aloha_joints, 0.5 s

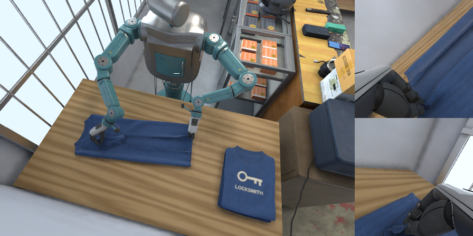R joints 94 20 -107 58 39 -70 128, 742 -262 37, 41 0 -91, 43 -88 19, 0, tips 12 40 125, 21 46 124, 5 50 126. L joints 91 54 -104 117 22 -66 92, 563 237 26, 20 2 -98, -97 -12 -20, 0, tips 15 -39 125, 22 -49 125, 3 -45 124. Torso joints 228. Base. Camera 1024 228 1045, -48 -8 -87, -24 97 4
[1.596, 0.935, -1.820, 2.036, 0.392, -1.154, 1.612, 0.00, 0.015, -0.039, 0.125, 0.022, -0.049, 0.125, 0.003, -0.045, 0.124, 1.648, 0.341, -1.874, 1.004, 0.686, -1.230, 2.233, 0.00, 0.012, 0.040, 0.125, 0.021, 0.046, 0.124, 0.005, 0.050, 0.126, 0.228, 0.000, 0.000, 0.000]

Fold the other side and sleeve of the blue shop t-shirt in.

[1.597, 0.930, -1.815, 2.016, 0.398, -1.142, 1.602, 0.00, 0.017, -0.056, 0.117, 0.021, -0.045, 0.122, 0.003, -0.051, 0.123, 1.645, 0.332, -1.872, 0.986, 0.686, -1.224, 2.228, 0.00, 0.017, 0.058, 0.116, 0.020, 0.043, 0.121, 0.005, 0.052, 0.123, 0.228, 0.000, 0.000, 0.000]
